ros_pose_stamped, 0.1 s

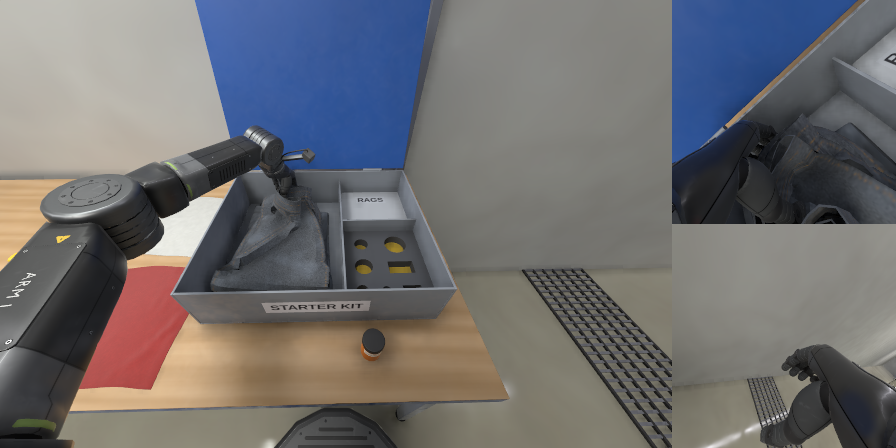R 399 -529 332, 24 -20 -95, 73 -61 31, 78, tips 15 0 124, 21 93 126, 4 93 125, -13 93 122, -27 92 108. L 691 147 86, -18 1 -98, -98 5 18, 69, tips 13 -1 123, 21 -85 125, 4 -85 125, -13 -83 122, -27 -85 110. Base. Head 0 38. Camera 128 -2 523, 72 0 -69, 0 -100 0
right_pose: {position: {x: 0.3993, y: -0.5286, z: 0.3316}, orientation: {x: 0.896, y: 0.416, z: 0.067, w: 0.141}}
right_gripper: {position: 0.0783}
right_thumb: {thumb_x: 0.0146, thumb_y: -0.0002, thumb_z: 0.1245}
right_index: {index_x: 0.0212, index_y: 0.0933, index_z: 0.1255}
right_middle: {middle_x: 0.0040, middle_y: 0.0929, middle_z: 0.1254}
right_ring: {ring_x: -0.0127, ring_y: 0.0933, ring_z: 0.1220}
right_little: {little_x: -0.0269, little_y: 0.0922, little_z: 0.1080}
left_pose: {position: {x: 0.6909, y: 0.1469, z: 0.0860}, orientation: {x: 0.685, y: -0.723, z: -0.064, w: 0.062}}
left_gripper: {position: 0.0688}
left_thumb: {thumb_x: 0.0134, thumb_y: -0.0012, thumb_z: 0.1229}
left_index: {index_x: 0.0213, index_y: -0.0851, index_z: 0.1249}
left_middle: {middle_x: 0.0042, middle_y: -0.0849, middle_z: 0.1248}
left_ring: {ring_x: -0.0126, ring_y: -0.0832, ring_z: 0.1215}
left_little: {little_x: -0.0272, little_y: -0.0855, little_z: 0.1096}
base: {forward: 0.0000, left: 0.0000, turn_left: 0.000}
head: {pan: 0.001, tilt: 0.665}

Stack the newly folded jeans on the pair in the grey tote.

right_thumb: {thumb_x: 0.0146, thumb_y: -0.0001, thumb_z: 0.1245}
right_index: {index_x: 0.0212, index_y: 0.0935, index_z: 0.1255}
right_middle: {middle_x: 0.0041, middle_y: 0.0931, middle_z: 0.1254}
right_ring: {ring_x: -0.0127, ring_y: 0.0935, ring_z: 0.1220}
right_little: {little_x: -0.0275, little_y: 0.0950, little_z: 0.1068}
left_pose: {position: {x: 0.6913, y: 0.1470, z: 0.0868}, orientation: {x: 0.689, y: -0.721, z: -0.056, w: 0.053}}
left_gripper: {position: 0.0480}
left_thumb: {thumb_x: 0.0154, thumb_y: -0.0272, thumb_z: 0.1229}
left_index: {index_x: 0.0203, index_y: -0.0741, index_z: 0.1249}
left_middle: {middle_x: 0.0042, middle_y: -0.0809, middle_z: 0.1248}
left_ring: {ring_x: -0.0126, ring_y: -0.0802, ring_z: 0.1215}
left_little: {little_x: -0.0271, little_y: -0.0825, little_z: 0.1096}
base: {forward: -0.0001, left: -0.0001, turn_left: 0.000}
head: {pan: 0.003, tilt: 0.664}
